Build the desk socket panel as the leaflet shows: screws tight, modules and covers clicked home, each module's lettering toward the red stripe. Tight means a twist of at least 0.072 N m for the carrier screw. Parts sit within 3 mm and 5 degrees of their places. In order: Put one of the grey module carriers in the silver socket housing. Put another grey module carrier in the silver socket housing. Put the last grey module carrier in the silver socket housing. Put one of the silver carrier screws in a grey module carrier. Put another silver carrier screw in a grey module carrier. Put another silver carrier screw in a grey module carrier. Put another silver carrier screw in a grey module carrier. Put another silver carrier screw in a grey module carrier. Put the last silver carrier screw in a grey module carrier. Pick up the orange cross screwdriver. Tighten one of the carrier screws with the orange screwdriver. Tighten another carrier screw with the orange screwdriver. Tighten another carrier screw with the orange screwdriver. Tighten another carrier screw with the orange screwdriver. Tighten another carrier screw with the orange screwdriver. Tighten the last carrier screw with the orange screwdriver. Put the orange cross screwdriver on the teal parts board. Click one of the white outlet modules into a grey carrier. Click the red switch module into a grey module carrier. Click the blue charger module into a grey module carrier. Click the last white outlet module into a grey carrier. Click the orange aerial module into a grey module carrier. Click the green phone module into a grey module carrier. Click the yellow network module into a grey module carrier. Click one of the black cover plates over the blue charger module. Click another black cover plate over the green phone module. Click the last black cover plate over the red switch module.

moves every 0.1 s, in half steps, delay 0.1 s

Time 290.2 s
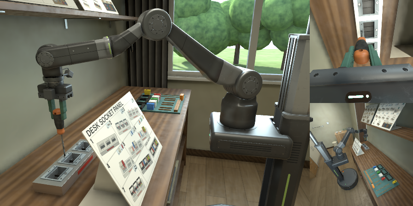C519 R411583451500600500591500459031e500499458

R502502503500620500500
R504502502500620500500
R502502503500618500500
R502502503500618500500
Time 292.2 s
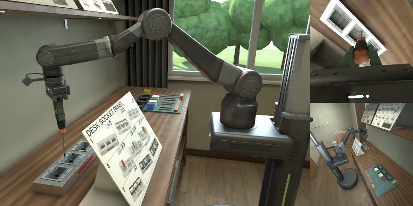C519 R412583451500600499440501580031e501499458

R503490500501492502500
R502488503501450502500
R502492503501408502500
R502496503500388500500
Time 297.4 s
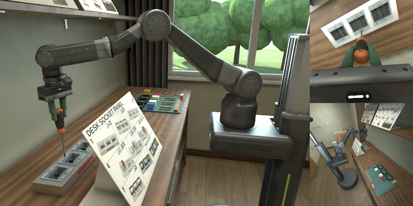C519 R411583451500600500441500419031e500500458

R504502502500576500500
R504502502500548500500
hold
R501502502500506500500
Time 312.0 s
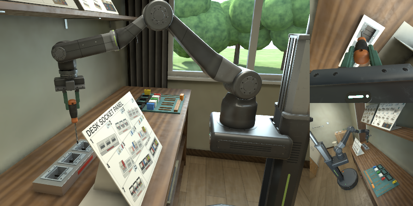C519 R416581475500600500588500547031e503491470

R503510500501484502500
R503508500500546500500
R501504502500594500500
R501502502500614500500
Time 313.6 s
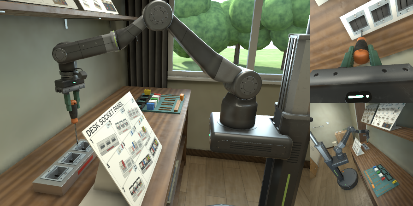C519 R416583476500600500431500427031e503492471

R503502500500620500500
R503502500500618500500
R503502500501618502500
R504502499501620502500
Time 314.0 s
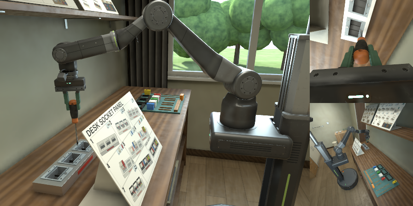C519 R416583475501600500400501508031e503492470

R503502500501620502500
R503502500500618500500
R503502500500610500500
R503502500501570502500
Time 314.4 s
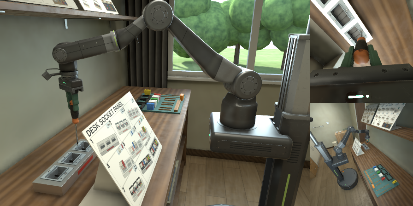C519 R417583475500600500434501575031e503491470

hold
hold
R501502502500502500500
hold
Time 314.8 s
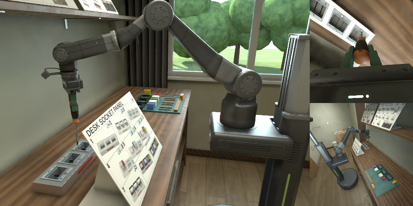C519 R417583475500600500450500587031e503491470

hold
R502496503
R502490503501492502500
R502490503501452502500
R504492502501408502500
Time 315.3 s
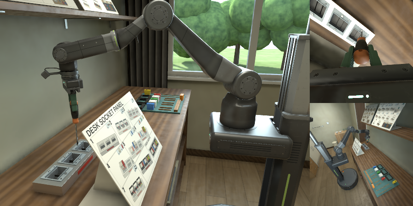C519 R417582475500600500448500586031e504491470

R503496500500386500500
R501498502500384500500
R500498503500384500500
R500498503500384500500
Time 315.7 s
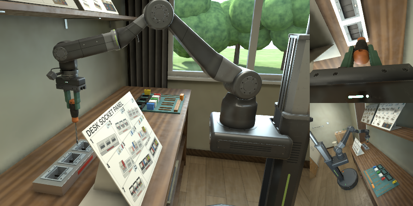C519 R416582475500600500401500514031e504491471

R501498502500384500500
R501498502500382500500
R501498502500382500500
R501498502500384500500
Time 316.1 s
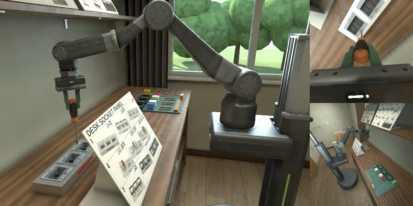C519 R416582475500600500420500440031e504491471

R501498502500384500500
R503498500500384500500
R502498499501384502500
R502496499501382502500
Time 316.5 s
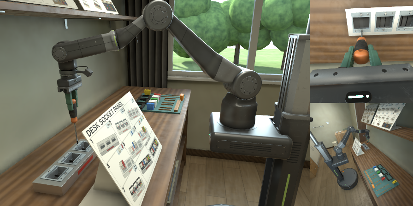C519 R416582475500600500496500400031e503491471

R502496499500382500500
R502498499500384500500
R503500500500384500500
R503498500500382500500
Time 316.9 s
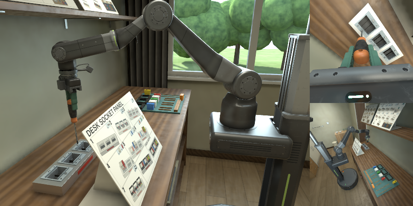C519 R416582475500600500575500434031e503491470

R503496500500382500500
R504496499500384500500
R504498499501384502500
R503500500500392503500
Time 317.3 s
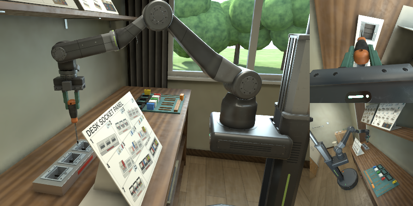C519 R416582475501600500599499516031e503491470

R503504500498432501500
R504508502500484500500
R501508502500546500500
R501504502500594500500
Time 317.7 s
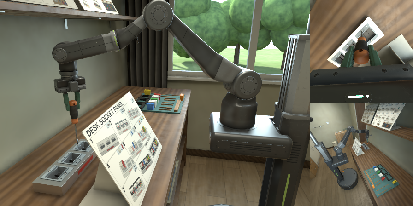C519 R416582474500600500578501562031e503491470

R501502502500614500500
R501502502500618500500
R501502502499618498500
R502502503499618498500
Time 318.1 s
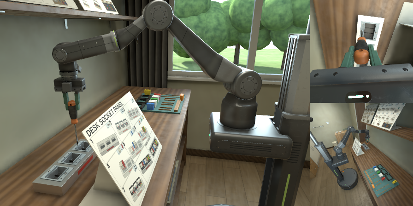C519 R416583475499600500599501489031e503492470

R502502503500618500500
R502502503500620500500
R502502503500620500500
R504502502500618500500
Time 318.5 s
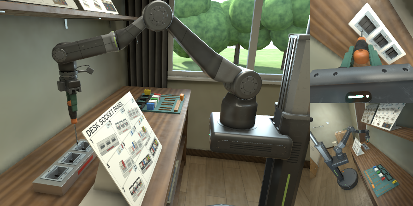C519 R416583475500600500554500416031e503492470

R504502502500618500500
R504502502500618500500
R504502502498618501500
R504502502498620501500
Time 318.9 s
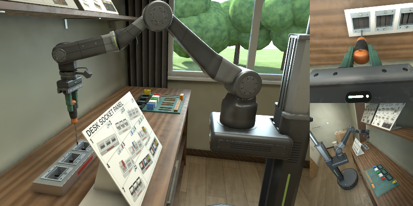C519 R416583475500600500469500405031e503492470

R503502500500620500500
R503502500500618500500
R504502499501618502500
R504502499501620502500
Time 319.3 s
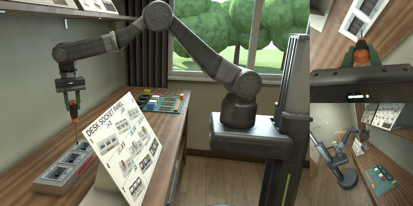C519 R416583475501600500407501464031e503492471

R503502500500620500500
R503502500498618501500
R503502500501618502500
R503502500501610502500
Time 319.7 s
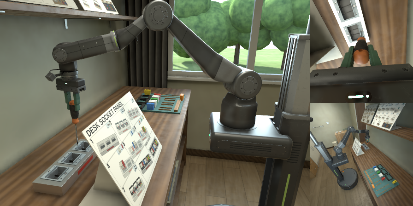C519 R417583475500600500413500550031e503491470

R501502502500570500500
R501502502500526500500
hold
hold
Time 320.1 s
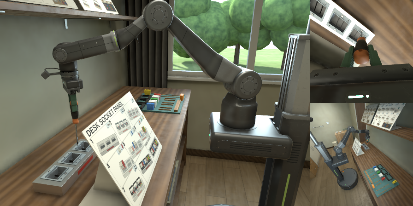C519 R417583475500600499450501587031e503491470

R503496500
R503490500501494502500
R502490503501452502500
R502494503500406500500
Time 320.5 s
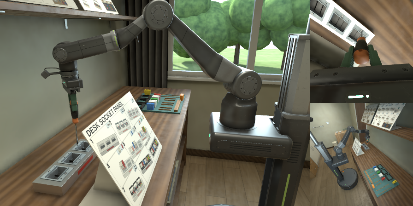C519 R417582475500600500444500583031e504491470

R502496503500388500500
R502496503500384500500
R502498503500384500500
R501498502500384500500
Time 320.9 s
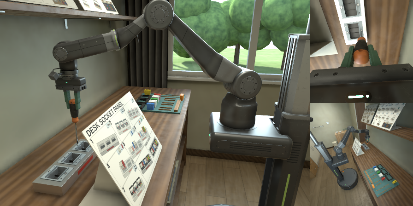C519 R417582475500600500401500513031e504491470

R501498502500382500500
R501498502500382500500
R501498502500384500500
R501498502500384500500
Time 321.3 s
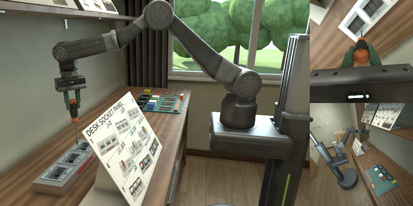C519 R416582475500600500427500431031e504491471

R500498500500384500500
R500498500500384500500
R500498500500382500500
R502498499500382500500
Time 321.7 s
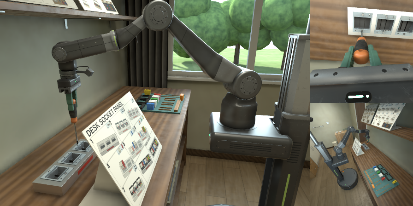C519 R416582475500600500507500400031e503491471

R502498499500384500500
R502496499501384502500
R503496500501382502500
R503496500500382500500
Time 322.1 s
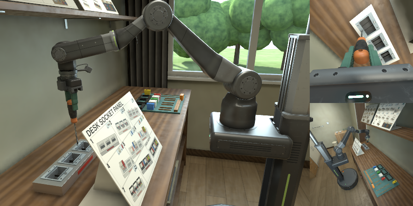C519 R416582475500600500582500443031e503492470

R503498500500384500500
R503498500500384500500
R504498499500384500500
R504500499500392500500
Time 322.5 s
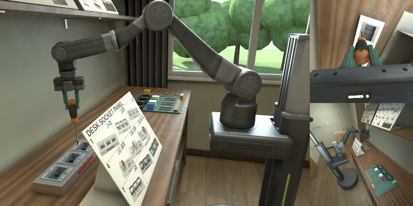C519 R416582475500600500596500527031e503491470

R503504500498432501500
R503508500498484501500
R502506503500546500500
R501504502500594500500
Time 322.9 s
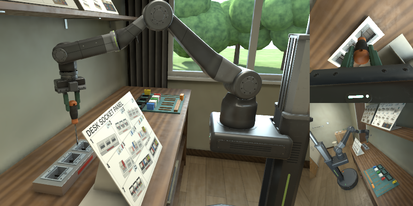C519 R416583475500600500582500558031e503491470

R501502502500614500500
R501502502500618500500
R502502503500618500500
R502502503500618500500
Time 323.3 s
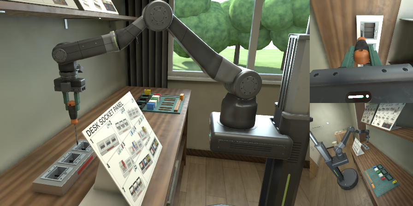C519 R416583475500600500598500478031e503492470

R502502503500618500500
R502502503499618498500
R502502503500620500500
R504502502500620500500
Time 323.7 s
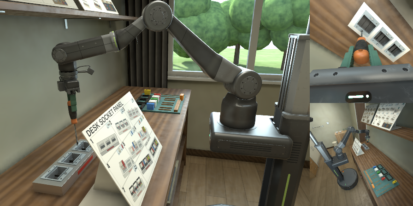C519 R416583475500600500545500411031e503492470

R504502502500618500500
R504502502498618501500
R504502502498620501500
R504502502500620500500
